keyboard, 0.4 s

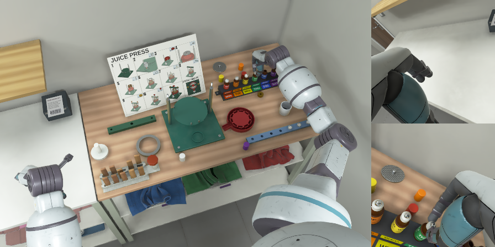R 340 1306 1139, 0 100 1, -18 -1 98, 2, tips 18 42 152, 25 72 155, 9 56 79. L -511 1115 446, 0 100 0, 91 0 -41, 119, tips 21 14 152, 30 -130 154, 6 -130 154. Base. Camera 1406, -1 84 54, 100 1 0

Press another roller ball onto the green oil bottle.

R> f6 x2
